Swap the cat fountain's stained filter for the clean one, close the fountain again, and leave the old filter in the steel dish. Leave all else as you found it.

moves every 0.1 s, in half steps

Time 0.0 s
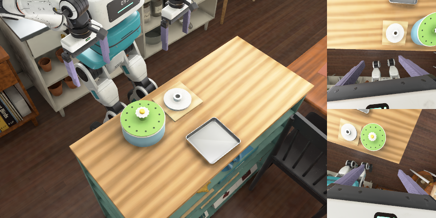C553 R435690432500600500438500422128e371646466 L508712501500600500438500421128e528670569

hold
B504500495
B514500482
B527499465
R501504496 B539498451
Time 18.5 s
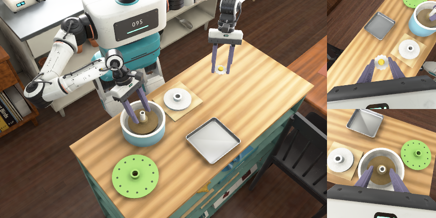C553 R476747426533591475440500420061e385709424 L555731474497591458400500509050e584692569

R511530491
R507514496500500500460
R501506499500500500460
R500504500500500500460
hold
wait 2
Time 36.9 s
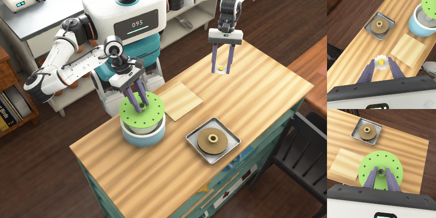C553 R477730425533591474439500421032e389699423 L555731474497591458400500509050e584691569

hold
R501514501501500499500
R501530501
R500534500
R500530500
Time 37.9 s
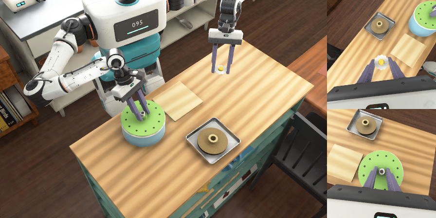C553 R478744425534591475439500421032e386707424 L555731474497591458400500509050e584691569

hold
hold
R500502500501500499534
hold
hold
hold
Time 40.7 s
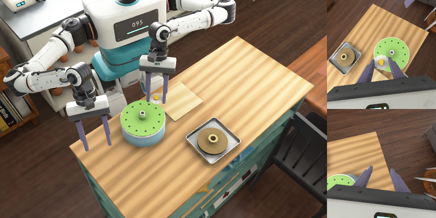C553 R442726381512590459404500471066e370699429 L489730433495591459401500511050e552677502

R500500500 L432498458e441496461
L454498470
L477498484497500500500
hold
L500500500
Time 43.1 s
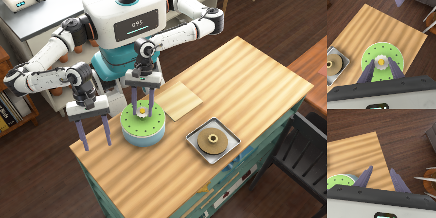C553 R442726381512591459404500471066e370699429 L476741425495590458401500511050e542682494

hold
hold
hold
hold
hold
L502478510
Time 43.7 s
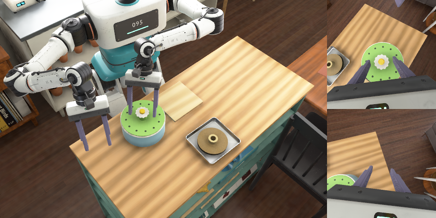C553 R442726381512591459404500471066e370699429 L476741426495591458401500512084e542682495

L503452523
L504430534e509458520
L504418540e508450524
L502412541
L504416540
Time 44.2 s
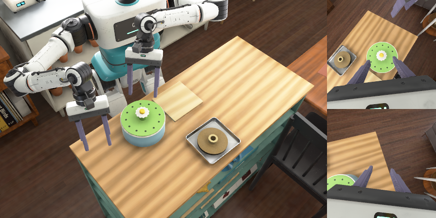C553 R442726381512591459404500471066e370699429 L477722434495590457401500511084e545671500

L504432531
L503452523
L502476513
hold
hold
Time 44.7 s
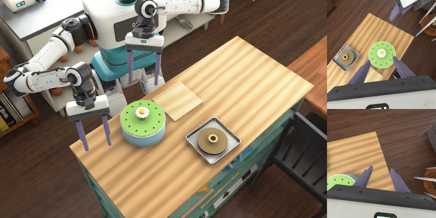C553 R442726381512591459404500471066e370699429 L478710440495590458401500511084e546666503

hold
hold
hold
hold
hold
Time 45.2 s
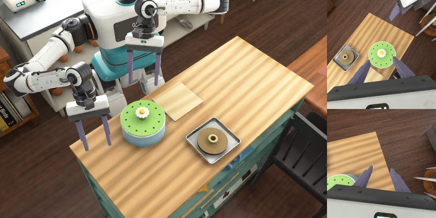C553 R442726381512591459404500471066e370699429 L478711440495590458401500511084e546666503

hold
hold
hold
hold
hold
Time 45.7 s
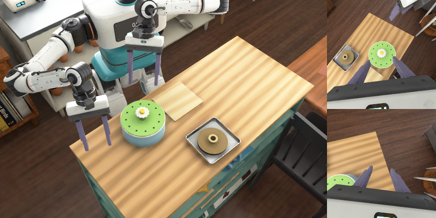C553 R442726381512591459404500471066e370699429 L478711440495590458401500511084e546666503

done
